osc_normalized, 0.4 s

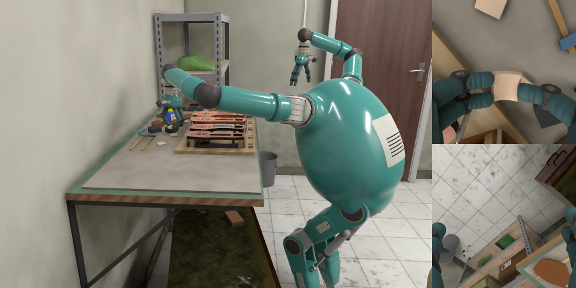R 372 -279 193, 0 0 -100, 0 100 0, 126, tips 0 -75 146, 12 74 147, -12 74 147. L 525 462 62, 0 0 -100, 99 10 0, 23, tips 0 22 130, 12 -18 131, -12 -18 131. Base. Camera -618 1293 466, 69 -65 -33, -69 -72 -1

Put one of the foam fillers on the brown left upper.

[0.000, 0.000, 0.000, 0.000, 0.000, 0.000, -1.00, 0.000, 0.000, 0.000, 0.000, 0.000, 0.000, 0.000, 0.000, 0.000, -0.082, -0.478, 0.217, 0.001, 0.005, -0.324, 0.67, 0.000, -0.007, -0.005, 0.000, 0.003, -0.006, 0.000, 0.009, 0.000, 0.000, 0.000, 0.000]
